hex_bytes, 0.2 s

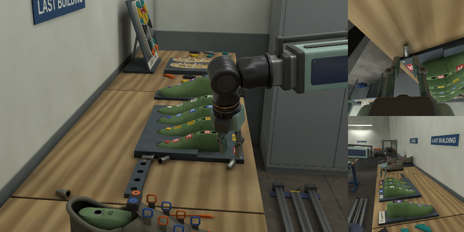R 157 459 1037, 17 94 30, -87 1 48, 29. Camera 517, 1 34 94, 100 -2 0

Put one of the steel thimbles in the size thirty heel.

82780E8797E57F7807B2D
